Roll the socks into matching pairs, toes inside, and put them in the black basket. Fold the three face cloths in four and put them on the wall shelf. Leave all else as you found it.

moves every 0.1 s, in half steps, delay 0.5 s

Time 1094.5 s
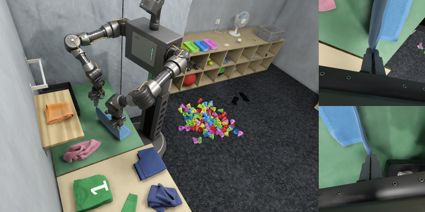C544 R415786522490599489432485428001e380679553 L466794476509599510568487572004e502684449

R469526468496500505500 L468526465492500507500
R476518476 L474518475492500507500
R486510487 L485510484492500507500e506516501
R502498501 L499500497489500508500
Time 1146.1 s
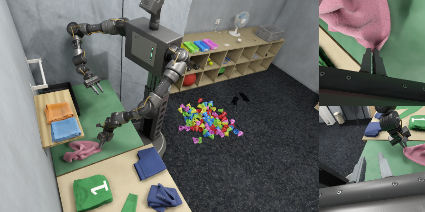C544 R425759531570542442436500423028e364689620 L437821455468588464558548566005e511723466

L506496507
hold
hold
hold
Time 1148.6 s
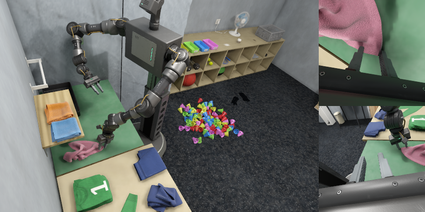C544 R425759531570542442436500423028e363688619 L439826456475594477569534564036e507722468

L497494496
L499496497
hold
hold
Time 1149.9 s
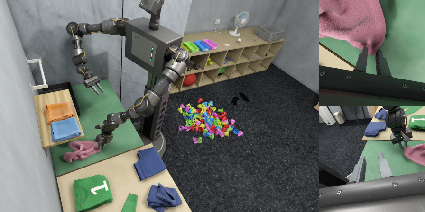C544 R425759531570542442436500423028e363688619 L438824455475594477569534564013e506721468

L502500501
hold
hold
hold
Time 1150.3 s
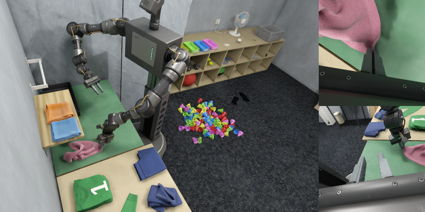C544 R425759531570542442436500423028e363688619 L439825457475594477569534564003e507721467

L504496502
L506490505
L511480510500498500500
L517472515501498498500
L521464521503496499500
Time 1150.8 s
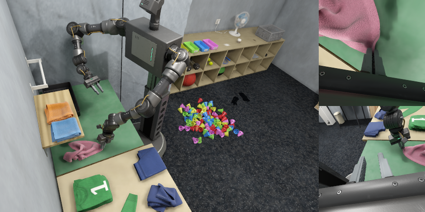C544 R425759531570542442436500423028e363688619 L440825457475594477569534564003e508722467

L522458524503496499500
L523456526504496497500
L523456526502496496500e515484478
L522456524e511484481
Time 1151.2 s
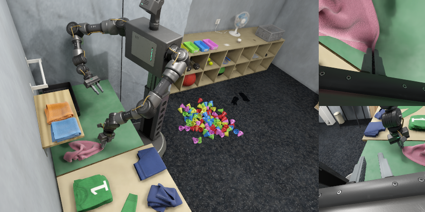C544 R425759531570542442436500423028e363688619 L441823458475594477569534564003e510721465

L519456525501496498500e508486484
L518458524504496497500
L515458525504498495500
L512458526504498495500
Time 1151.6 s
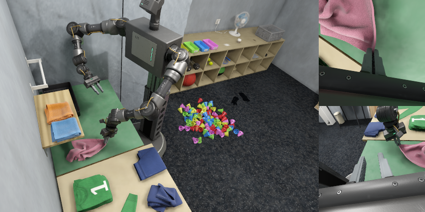C544 R425759531570542442436500423028e363688619 L445815462476595478567533566003e515719460

L511456527504498495500
L512456530504498495500
L512454530504498495500
L510452531504496495500e476474495
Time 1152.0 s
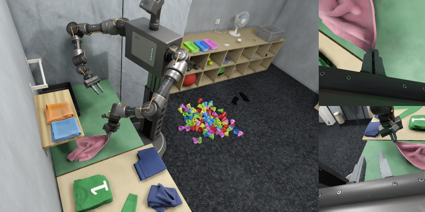C544 R425759531570542442436500423028e363688619 L450806468479595478566531568003e517716456

L510452531504496495500e468460492
L511452529505496494500e465450490
L511452529505498494500e465448490
L508450530505498494500e464446492
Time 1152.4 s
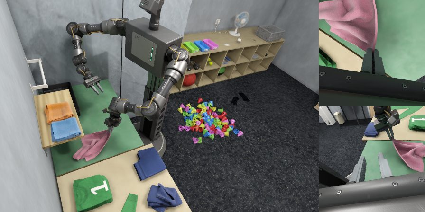C544 R425759531570542442436500423028e363688619 L452797473481596481566527570003e516714455

L509452528505498494500e466444493
L507452528507496494500e466438493
L508452526e468438494
L507450523504498495500e469436496
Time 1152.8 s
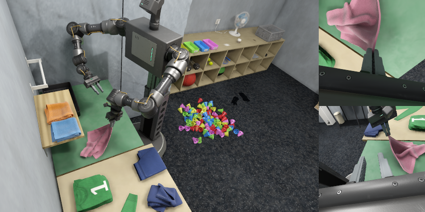C544 R425759531570542442436500423028e363688619 L454787479484597483565523572003e511707454

L505450522504498495500e472438498
L502452519505498494500e473436501
L504454515504498495500e478434499
L503454512504498495500e480428500
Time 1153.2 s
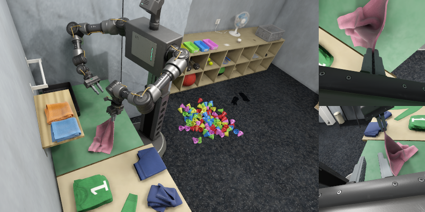C544 R425759531570542442436500423028e363688619 L455777485487598486564519574003e504696452

L503454512506498496500e484430501
L502452510506500496500e488430501
L502452510506500496500e489432504
Re500500500 L501452512506500496500e491430505
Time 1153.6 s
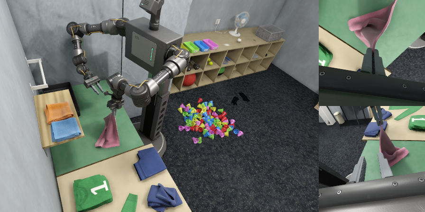C544 R425759531570542442436500423028e363688619 L456767489490599488564515575003e498684452

L501452512504500495500e493428506
L502452510504500495500e497430507
L502452510504500495500e498432510
L503452508506500496500e503442508
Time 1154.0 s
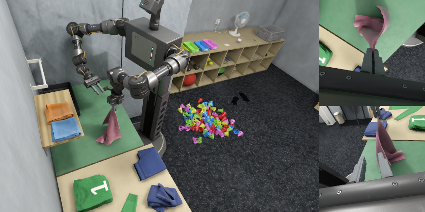C544 R425759531570542442436500423028e363688619 L457758491493599491564511576003e495669452

L501454507506500496500
L501456507504500495500
L502456505504500495500
L502456505
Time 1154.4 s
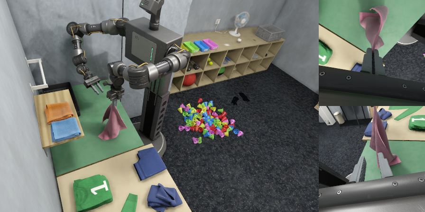C544 R425759531570542442436500423028e363688619 L457749493495600494564508576003e493655454

L502458505504500497500
L500460504
L501462503504500497500e507460510
L501464503e510446511
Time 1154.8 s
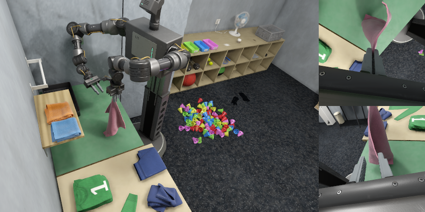C544 R425759531570542442436500423028e363688619 L457740495498600497564503577003e494646455

L499466502e510450511
L499468502e511466505
L502466501
L503466499
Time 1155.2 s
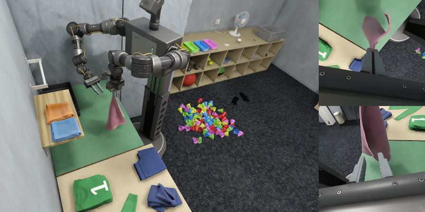C544 R425759531570542442436500423028e363688619 L457731496499600499564501577003e496640455

L501468498
L500468500
L499468502
L502468501
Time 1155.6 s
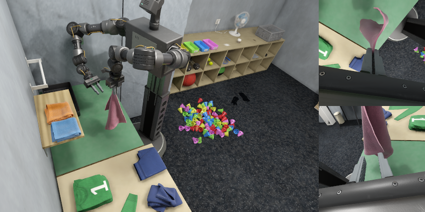C544 R425759531570542442436500423028e363688619 L457724496500600500564500577003e497631457

L500470500
L500472500
L500476500
L501480498
